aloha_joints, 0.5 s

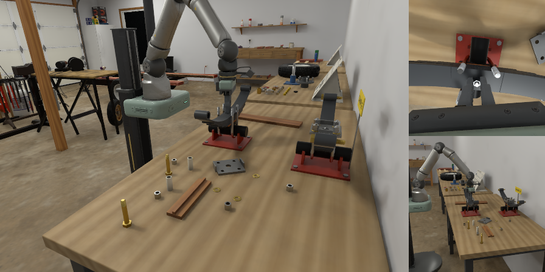R joints 11 28 -11 110 8 43 143, 492 -161 939, 0 0 -100, 18 -98 0, 12. Torso joints 534. Base. Camera 825 -1080 1216, -40 84 -37, 91 42 -3
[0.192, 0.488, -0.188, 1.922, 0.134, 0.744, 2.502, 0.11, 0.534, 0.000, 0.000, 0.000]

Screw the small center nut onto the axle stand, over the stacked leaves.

[0.192, 0.490, -0.188, 1.923, 0.134, 0.742, 2.503, 0.22, 0.534, 0.000, 0.000, 0.000]
